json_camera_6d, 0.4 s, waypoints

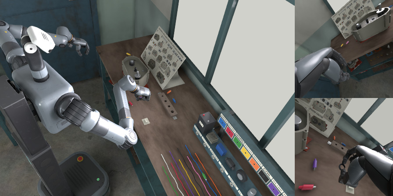R -26 10 1609, -3 66 75, 97 -16 18, 8, tips 17 28 108, 25 61 109, 6 44 69, -13 41 62. L -456 -319 1767, -4 66 75, -82 40 -40, 22, tips 17 -27 124, 25 -66 124, 6 -66 125, -13 -40 66. Base. Camera 1303, 5 -66 -75
{"right": {"position": [-0.026, 0.010, 1.609], "rotation": [-0.233, -0.732, 0.641, 0.972, -0.155, 0.176], "gripper": 0.008, "thumb": [0.017, 0.028, 0.108], "index": [0.025, 0.061, 0.109], "middle": [0.006, 0.044, 0.069], "ring": [-0.013, 0.041, 0.062]}, "left": {"position": [-0.456, -0.319, 1.767], "rotation": [0.570, 0.628, -0.529, -0.821, 0.405, -0.404], "gripper": 0.022, "thumb": [0.017, -0.027, 0.124], "index": [0.025, -0.066, 0.124], "middle": [0.006, -0.066, 0.125], "ring": [-0.013, -0.040, 0.066]}, "base": [0.000, 0.000, 0.000]}

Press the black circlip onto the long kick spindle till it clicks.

{"right": {"position": [-0.052, -0.143, 1.642], "rotation": [-0.208, -0.739, 0.641, 0.978, -0.137, 0.159], "gripper": 0.004, "thumb": [0.018, 0.030, 0.107], "index": [0.025, 0.058, 0.108], "middle": [0.006, 0.044, 0.069], "ring": [-0.013, 0.041, 0.062]}, "left": {"position": [-0.456, -0.319, 1.767], "rotation": [0.570, 0.628, -0.530, -0.821, 0.405, -0.403], "gripper": 0.023, "thumb": [0.017, -0.027, 0.123], "index": [0.026, -0.067, 0.124], "middle": [0.006, -0.066, 0.124], "ring": [-0.013, -0.040, 0.066]}, "base": [0.000, 0.000, 0.000]}
